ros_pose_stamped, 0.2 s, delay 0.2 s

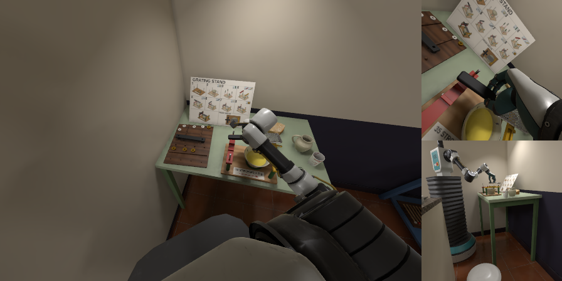R 419 -412 1024, -2 -5 -100, 90 -43 0, 20, tips 17 30 124, 24 66 125, 5 64 125, -10 43 56, -22 42 51. Base. Head -26 49. Camera 61 -40 1548, 59 -28 -75, -43 -90 0
pose: {position: {x: 0.4191, y: -0.4121, z: 1.0237}, orientation: {x: 0.844, y: 0.536, z: -0.021, w: 0.016}}
gripper: {position: 0.0199}
thumb: {thumb_x: 0.0165, thumb_y: 0.0299, thumb_z: 0.1236}
index: {index_x: 0.0242, index_y: 0.0662, index_z: 0.1247}
middle: {middle_x: 0.0048, middle_y: 0.0636, middle_z: 0.1252}
ring: {ring_x: -0.0100, ring_y: 0.0429, ring_z: 0.0559}
little: {little_x: -0.0218, little_y: 0.0418, little_z: 0.0511}
base: {forward: 0.0000, left: 0.0000, turn_left: 0.000}
head: {pan: -0.449, tilt: 0.849}

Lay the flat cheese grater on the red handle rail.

pose: {position: {x: 0.4073, y: -0.3568, z: 1.0043}, orientation: {x: 0.896, y: 0.444, z: -0.028, w: 0.010}}
gripper: {position: 0.0047}
thumb: {thumb_x: 0.0166, thumb_y: 0.0636, thumb_z: 0.1078}
index: {index_x: 0.0224, index_y: 0.0501, index_z: 0.1188}
middle: {middle_x: 0.0050, middle_y: 0.0448, middle_z: 0.1160}
ring: {ring_x: -0.0101, ring_y: 0.0432, ring_z: 0.0556}
little: {little_x: -0.0214, little_y: 0.0419, little_z: 0.0512}
base: {forward: 0.0000, left: 0.0001, turn_left: 0.000}
